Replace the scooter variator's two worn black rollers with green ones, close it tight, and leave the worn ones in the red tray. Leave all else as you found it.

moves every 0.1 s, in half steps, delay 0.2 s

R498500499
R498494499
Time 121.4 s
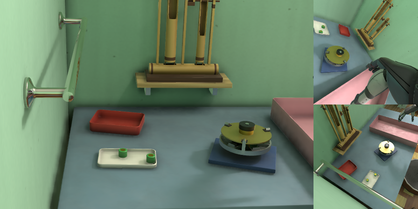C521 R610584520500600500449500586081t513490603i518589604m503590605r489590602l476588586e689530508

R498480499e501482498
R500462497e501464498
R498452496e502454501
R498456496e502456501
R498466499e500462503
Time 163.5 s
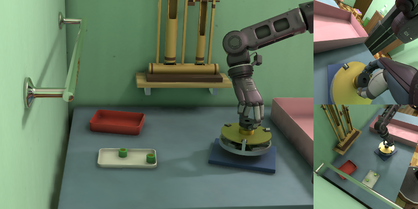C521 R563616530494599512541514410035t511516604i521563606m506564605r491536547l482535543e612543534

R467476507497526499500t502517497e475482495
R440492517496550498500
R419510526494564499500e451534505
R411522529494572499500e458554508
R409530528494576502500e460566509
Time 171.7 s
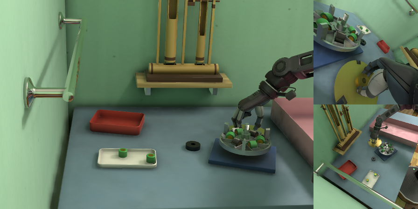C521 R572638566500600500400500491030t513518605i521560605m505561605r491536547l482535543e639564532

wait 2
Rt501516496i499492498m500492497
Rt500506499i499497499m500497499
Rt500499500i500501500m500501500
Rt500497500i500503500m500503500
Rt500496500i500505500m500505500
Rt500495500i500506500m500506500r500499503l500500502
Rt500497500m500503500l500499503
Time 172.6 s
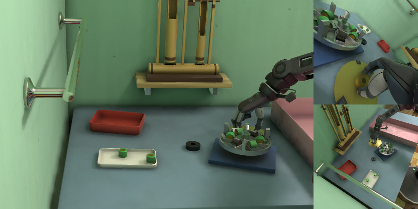C521 R572639566500600500400500491037t513514605i520563605m505564605r491536547l482535543e639565532

Rr500498506l500498505
R499496498r500499504l500499503
R499488498i499500500r500500503l500500502
R499476498r500500502l501500501
R499464498l501500501
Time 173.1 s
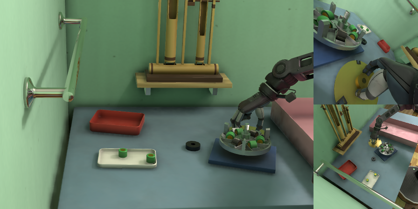C521 R572638566500600500400500491044t513511605i520567605m505567605r491534553l481533548e639564532

R499456498r500500502l501500501
R498460497l500500501
R498472497l500500501
R501486497
hold
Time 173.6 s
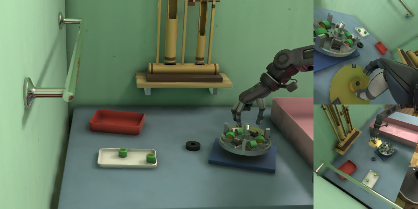C521 R571630566500600501400500491044t513511605i520567605m505567605r491534555l482533549e642562531

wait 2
Ri500501500m500499500
Rt500495501i499506501m499491497
Rt500487501i496514501m499476483
Rt500482499i495518499m500472467
Rt500484498i494514498m500481464
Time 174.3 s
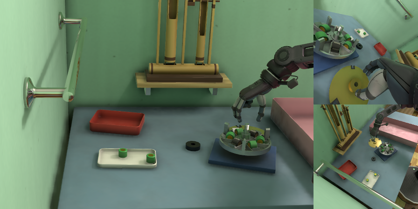C521 R572629566500600500400500491046t513508605i519571606m505561603r491534555l482533550e642562530

Rm501493479
Ri498503499m501498492
Rm500500496
hold
hold
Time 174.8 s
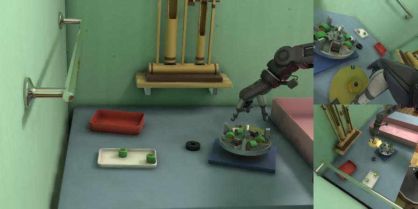C521 R572629566500600500400500491060t513490603i513588604m505536566r491534555l482533550e642562530

R497482492500504500500t500516501i500488501m500500499
R498466482502512499500
R498462461501532497500t500514500i500487500
R498468437502550499500t500511500i500487500
R493472423503560501500t500514500i500486500
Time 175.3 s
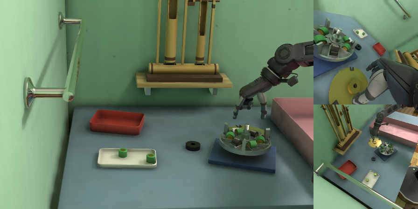C521 R571624563501600501400501501039t513505604i513576605m505537562r491534555l482533550e646561528

R491474420503564501500t500513500i500487500
R491476423502566499500t500502500i500498500
R492476424502566499500t501508499i501492499m500500498r500500499l500500499
R492480436503558501500t500502500i500496500m500500501r500499500l501500500
R493484452503544501500t500501500i500498500m500500501
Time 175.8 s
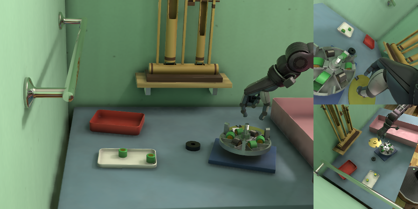C521 R570618545502600502412501548020t513517605i513563605m505537562r491534555l482533550e655562524

R496490472500526500500t500506499i500494499m501500500r500500499
Rt500501500i500499500m500501500r500501500l500500501
Rt501508498i501493498m500500499r500501499l500500499
Rt500497501i500502501m500500501r500500501l500500501
Ri499503501
